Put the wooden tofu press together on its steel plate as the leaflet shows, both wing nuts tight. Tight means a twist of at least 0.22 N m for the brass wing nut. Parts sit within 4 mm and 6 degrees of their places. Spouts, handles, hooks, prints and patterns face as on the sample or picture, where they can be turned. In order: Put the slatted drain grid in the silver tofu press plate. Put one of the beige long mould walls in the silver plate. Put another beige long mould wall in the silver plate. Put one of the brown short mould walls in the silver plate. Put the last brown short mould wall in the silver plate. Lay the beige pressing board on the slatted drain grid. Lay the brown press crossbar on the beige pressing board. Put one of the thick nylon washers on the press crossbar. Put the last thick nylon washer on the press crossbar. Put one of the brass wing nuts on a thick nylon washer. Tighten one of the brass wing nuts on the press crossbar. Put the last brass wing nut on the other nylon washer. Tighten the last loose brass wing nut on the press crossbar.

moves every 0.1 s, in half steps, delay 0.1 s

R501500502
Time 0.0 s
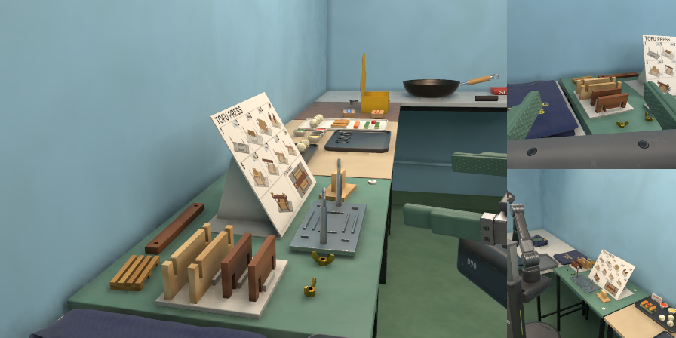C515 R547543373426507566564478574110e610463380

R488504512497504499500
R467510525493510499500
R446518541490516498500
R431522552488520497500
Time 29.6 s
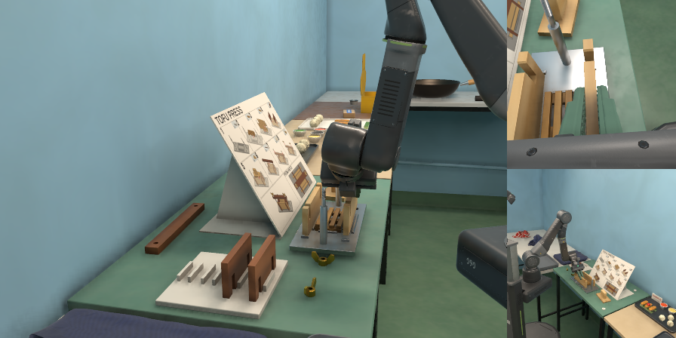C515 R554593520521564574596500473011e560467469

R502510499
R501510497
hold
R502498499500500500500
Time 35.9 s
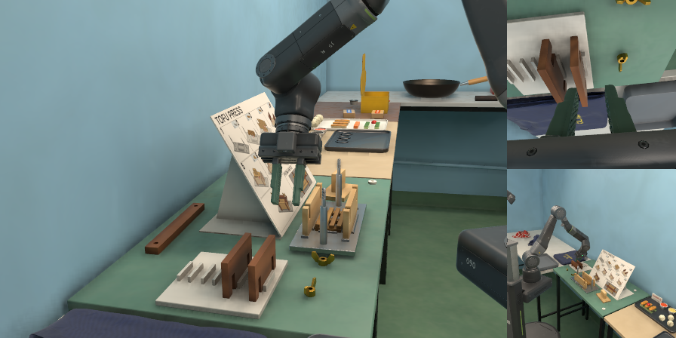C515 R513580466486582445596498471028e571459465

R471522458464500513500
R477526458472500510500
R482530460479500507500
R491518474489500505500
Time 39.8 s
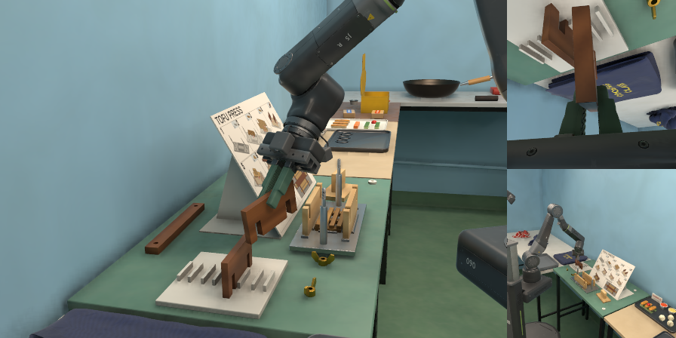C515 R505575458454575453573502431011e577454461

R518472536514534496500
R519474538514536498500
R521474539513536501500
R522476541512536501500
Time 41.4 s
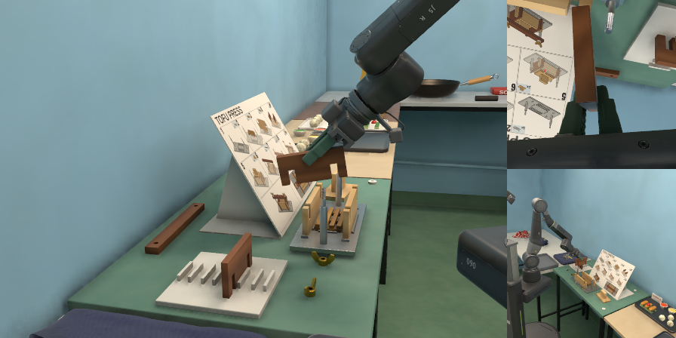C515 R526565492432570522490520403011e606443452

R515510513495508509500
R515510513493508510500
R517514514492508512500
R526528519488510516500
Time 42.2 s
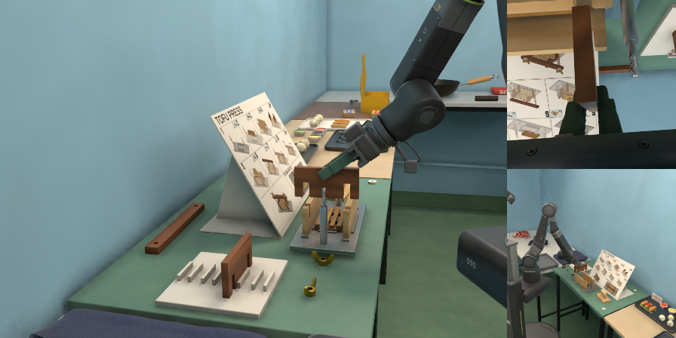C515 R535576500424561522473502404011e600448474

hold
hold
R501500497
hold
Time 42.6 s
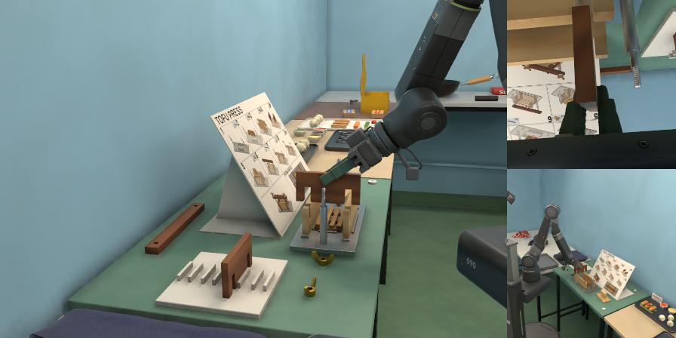C515 R535578500423560522473500404011e598451479

hold
R500502496
R498506496
R499508498
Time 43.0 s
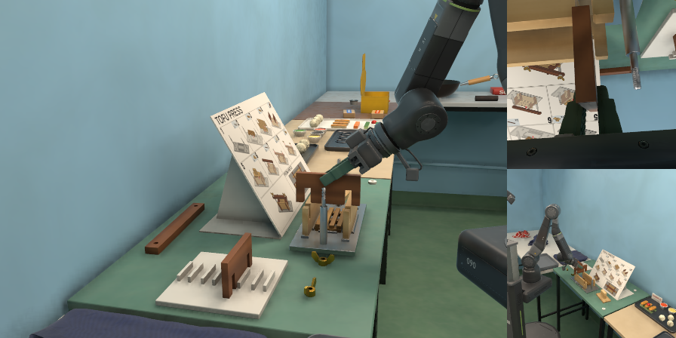C515 R535579500423560522473500404011e598451480

R501510497
R501510497
R502510499
R502510499
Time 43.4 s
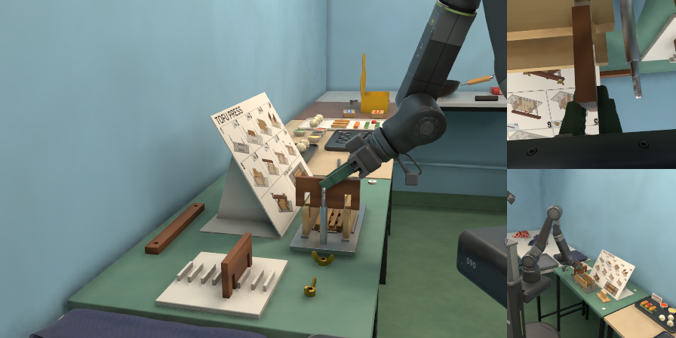C515 R535581500423560522473500404011e596453483

R501512497
R501512497
R501510497
R501510497
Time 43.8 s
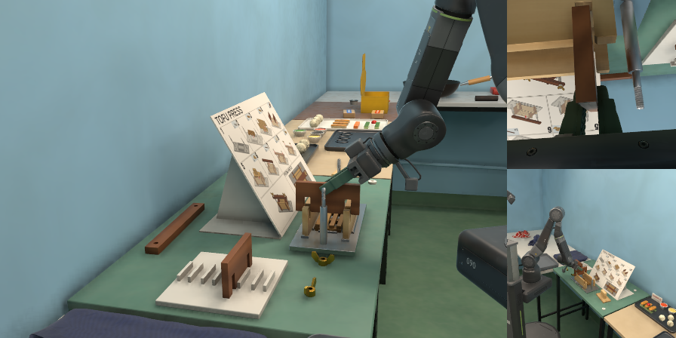C515 R535584500423560522473500404011e594455486

R502510499
R502510499
R501510497
R501510497
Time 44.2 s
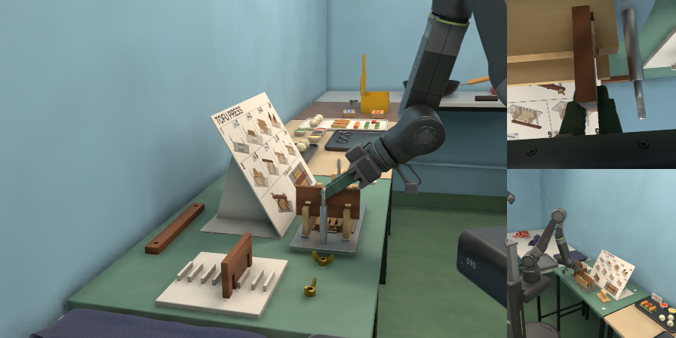C515 R535586500423560522473500404011e592457489

R501510497
R501510497
R499510498
R499510498
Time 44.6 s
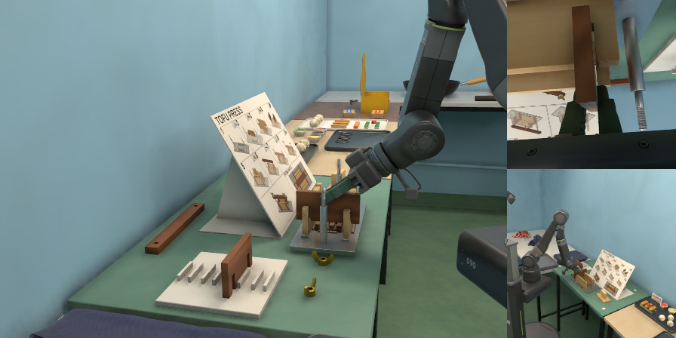C515 R535589500423560522473500404011e590460493

R501510497
R501510497
R502510499
R502510499
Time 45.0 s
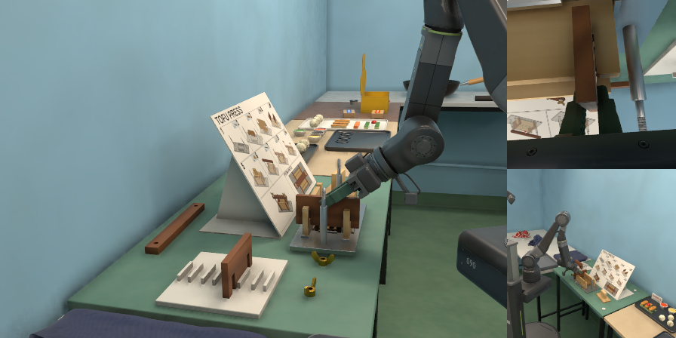C515 R535591500423560522473500404011e587463496

R501510497
R501510497
R499510498
R500510500
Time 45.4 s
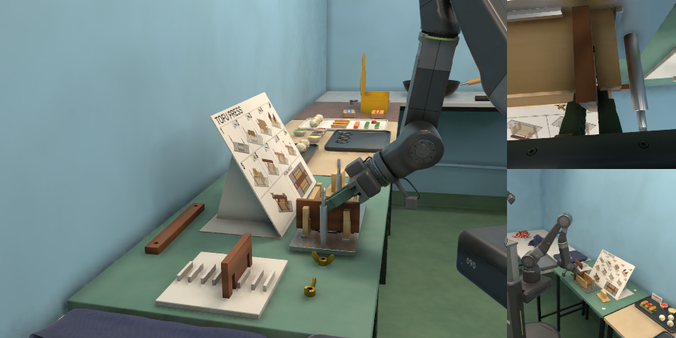C515 R535594500423560522473500404011e586465499

R500510500
R501510497
R501506497
hold
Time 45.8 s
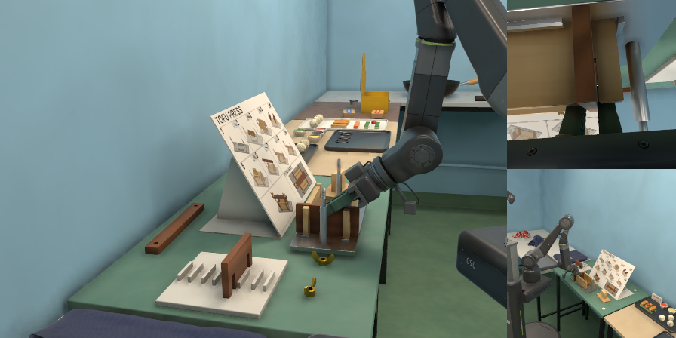C515 R535596500423560522473500404011e584468501

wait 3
R499500498
hold
R501500497
hold
hold
R501500497500500500513
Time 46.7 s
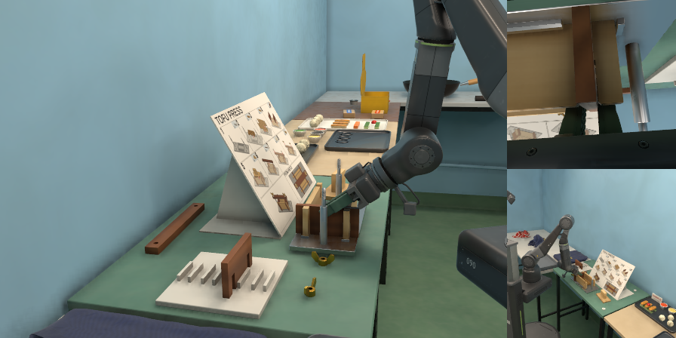C515 R535596500423560522473500404011e584468502

hold
hold
hold
hold
hold
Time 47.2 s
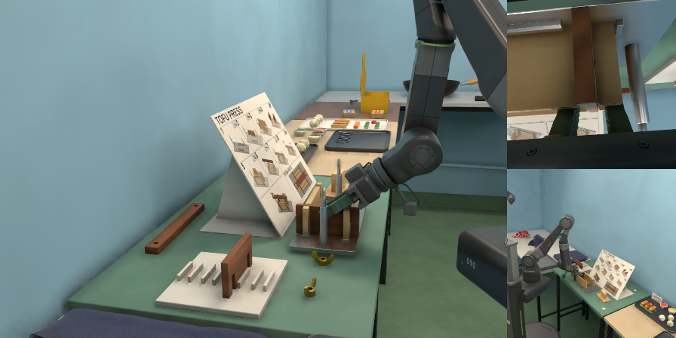C515 R535596500423560522473500404024e584468502

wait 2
R515480494
R526460489501498502500
R511444491502488505500
R487438495505476507500
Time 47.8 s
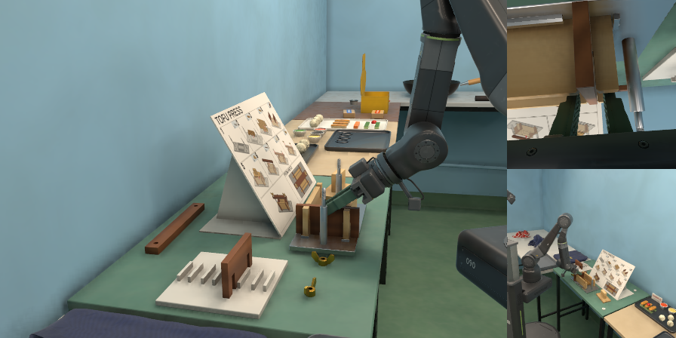C515 R538592499423560522473500404024e588464499

R466442497506468508500
R457450497506466508500
R453458492505464507500
R453466483504464505504
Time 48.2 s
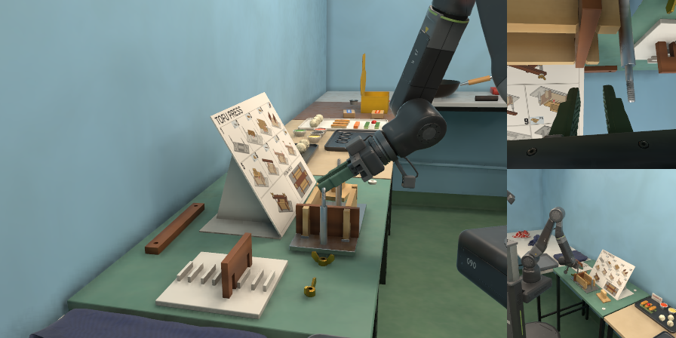C515 R531579498416554504498503400024e594454485

R455476476503464503500
R457486471503464501500
R459494466502462499500
R461500460502462499500
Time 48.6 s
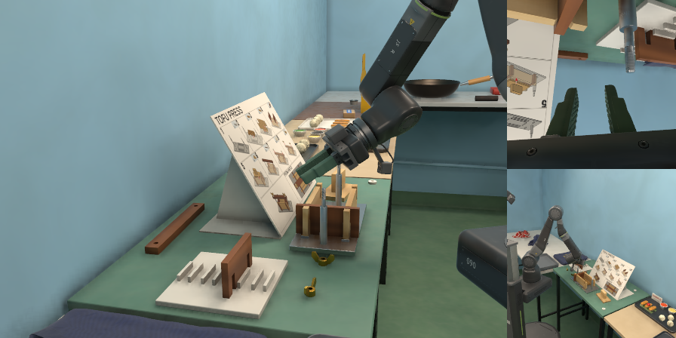C515 R522575494416552485521506402028e592454482

R463504460502464499500
R462506458501464497500
R464508457501464497500
R465508456501464497500
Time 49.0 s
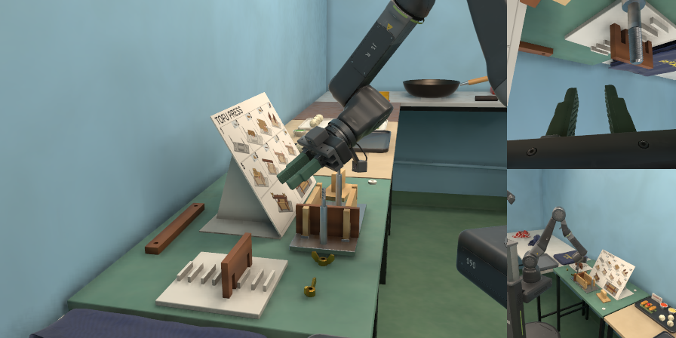C515 R513575486425554463548506412028e584457481

R465510456500464496500
R467512455500464496500
R470514456501464497500
R470514456501464497500
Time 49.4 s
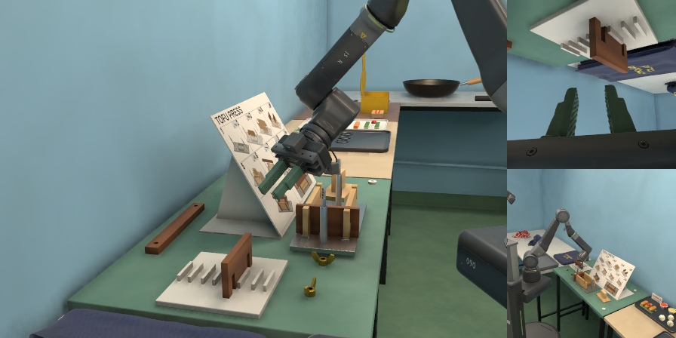C515 R505578476439556444570505429028e574461480

R470514456500464496500
R472516456502464495500
R474520455503464497500
R474522457503466497500
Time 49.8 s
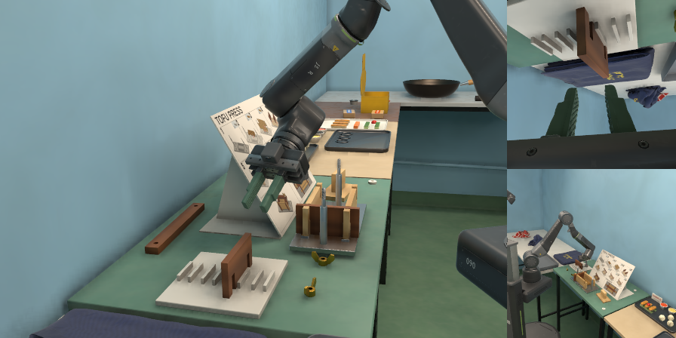C515 R499582467459558430587502451028e564467477

R480526459500472496500
R486528463501480497500
R492518477500490500500
R500504489
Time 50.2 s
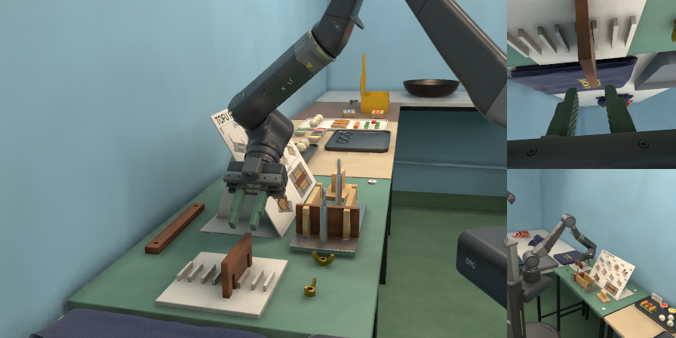C515 R494587458476560424595500470028e554475474

R504498498500500500500
hold
R501500497
R498508490
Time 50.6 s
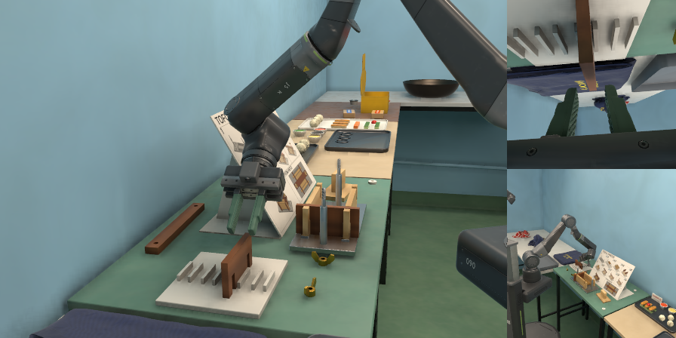C515 R493588457477560423596500472028e553476474

R496516482502500499500
R494524476
R495528474
R497526477
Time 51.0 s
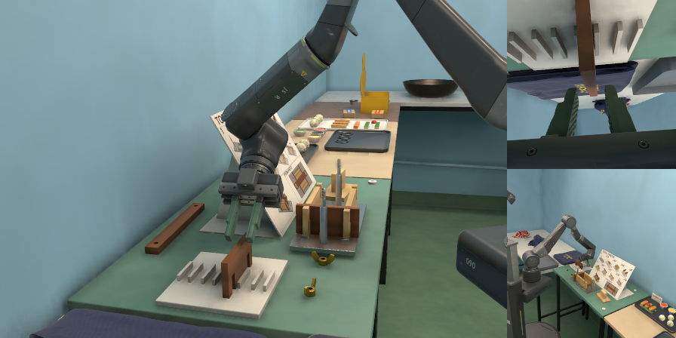C515 R492592454478561424596500472028e551477472

R497520484
R499512487
R500506489
R502502495
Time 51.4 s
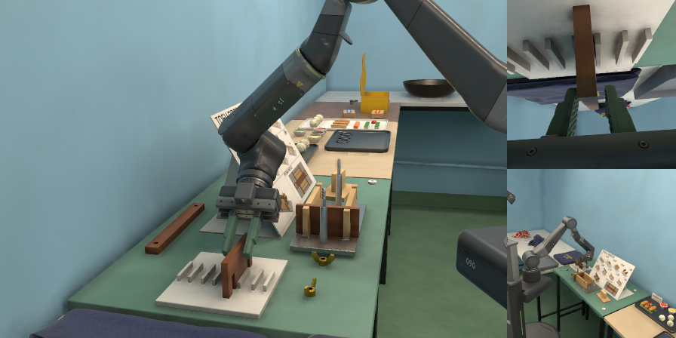C515 R491597450478561424596500472028e547480471

hold
hold
R501498497501500502472
hold
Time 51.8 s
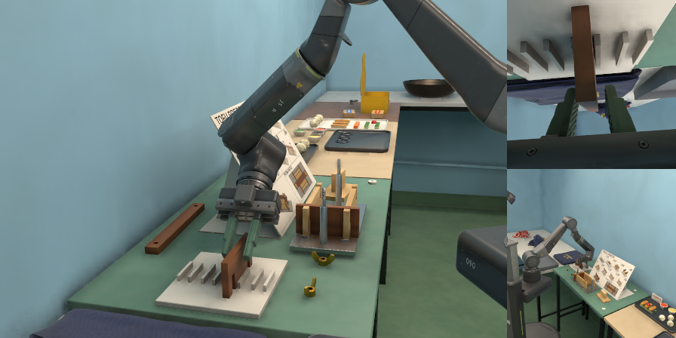C515 R491597450478561424596500472028e547481471

R502498499
hold
hold
hold
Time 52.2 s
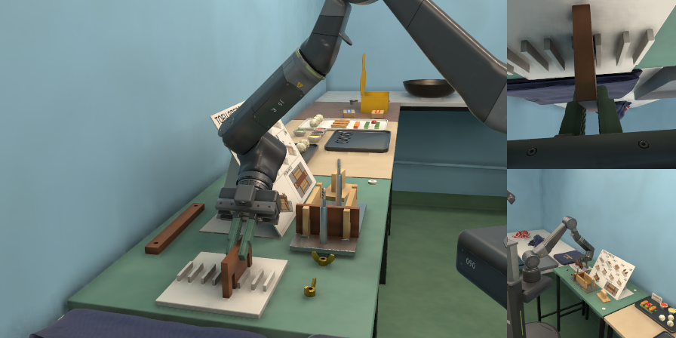C515 R491597450477561424596500472011e547480471

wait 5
R502496499
hold
hold
hold
R504482498
R504466498500502500500
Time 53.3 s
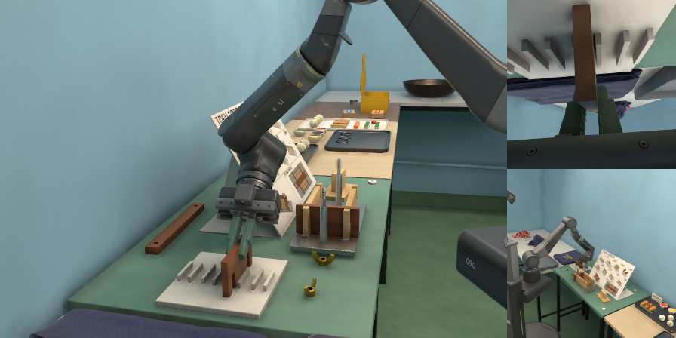C515 R491597450477561424596500472011e547480471

R503452503504506498500
R504448509507510497500
R508456518511520495500
R511466526515528494500
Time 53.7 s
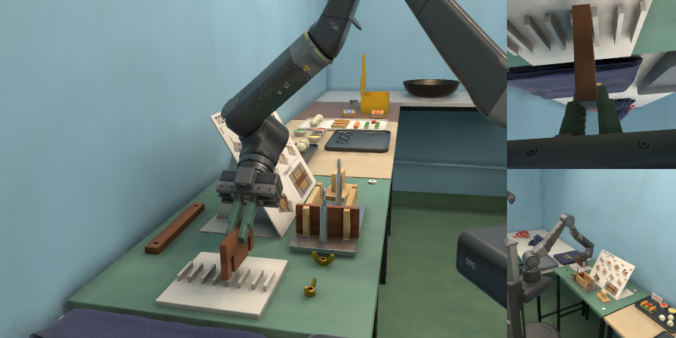C515 R491588451475563427595500467011e553473469

R514472531516532493500
R514476533519532494500
R516480532519532494500
R517482534517532495500
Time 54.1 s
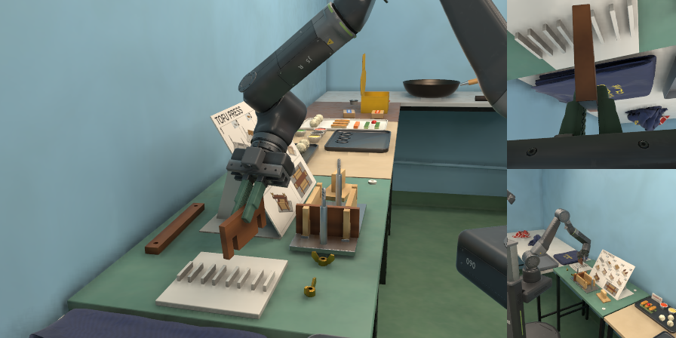C515 R494582458463572442585501447011e564463465

R519484538517532495500
R521484539518532496500
R524484540518532496500
R525486542516532497500
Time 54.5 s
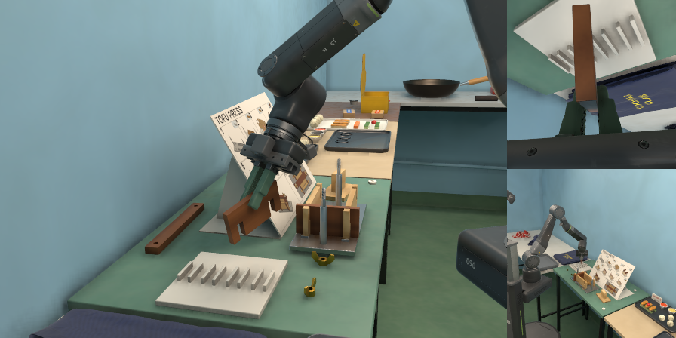C515 R497579466454580462570506429011e574456461

R526488543516534497500
R528488544517534499500
R531488545516534502500
R534490548514534502500
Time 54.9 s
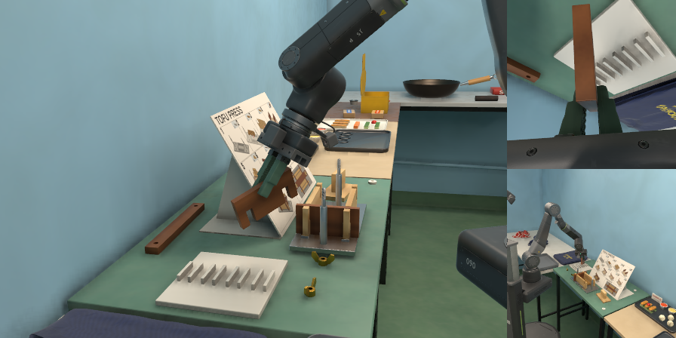C515 R503576476449584484550514415011e582451457

R537492554515534504500
R540492557513534505500
R543494558510532509500
R544496559509530511500
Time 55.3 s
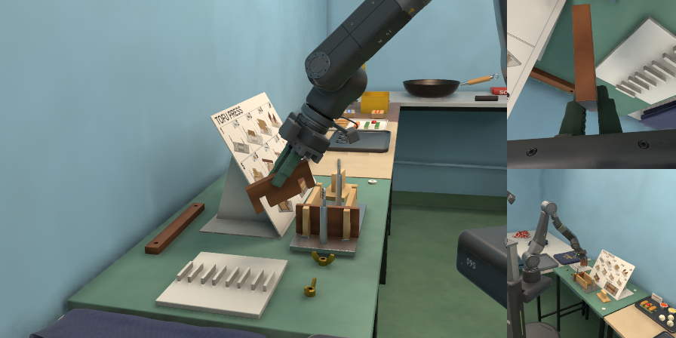C515 R510574487445583506526524407011e588448455

R543498558505526511500
R541498554503522512500
R540500550500518511500e522496525
R534500542498514510500
